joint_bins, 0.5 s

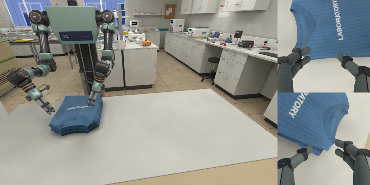R joints 15 0 87 28 -90 -33, 544 -123 946, 18 48 -86, 77 48 43, 50, tips 0 -34 146, 12 32 146, -12 33 147. L joints 15 -6 92 17 -105 -3, 498 115 955, 1 -38 -93, -99 15 -7, 60, tips 0 39 146, 12 -38 147, -12 -38 147. Torso joints 861. Base. Camera 1254 301 1412, -87 12 -48, 14 99 -1

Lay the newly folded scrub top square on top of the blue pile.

128 136 113 153 150 72 101 128 128 128 128 128 128 128 128 128 128 128 128 128 128 128 122 128 128 128 128 128 128 128 128 128 128 128 128 128
